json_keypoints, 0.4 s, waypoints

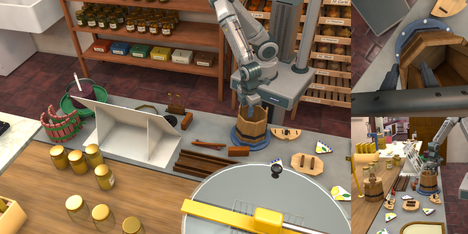R 389 94 118, -1 0 -100, 45 89 -1, 40. Base. Camera 1406 584 1127, -54 -50 -68, -62 78 -8
{"arm": {"points": [389.8, 94.3, 237.9, 375.2, 67.0, 118.1, 402.6, 120.9, 117.7]}, "base": [0.0, 0.0, 0.000]}

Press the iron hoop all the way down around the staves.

{"arm": {"points": [391.1, 96.7, 204.1, 376.8, 69.5, 84.2, 404.2, 123.3, 84.0]}, "base": [-0.1, 0.0, 0.000]}
